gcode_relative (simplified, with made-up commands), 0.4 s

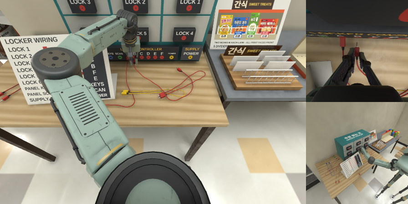R 895 106 65, 23 0 -97, 2 -100 0, 12. Base. Head 0 53. Camera 230 0 566, 60 0 -80, 0 -100 0

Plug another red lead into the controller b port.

G91 G1 X11.7 Y-1.2 Z1.3 A0.0 B-0.2 C0.2 S0.0
